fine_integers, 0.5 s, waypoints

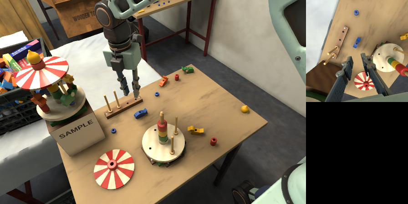R 577 170 177, -1 0 -100, -76 -65 1, 28. Base. Camera 105 330 656, 59 -31 -75, -53 -85 -7
57673,17002,17729,28470,-13108,-81,2758,0,0,0

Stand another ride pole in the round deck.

66777,21008,15763,28477,-13262,-1,2758,2,-3,0
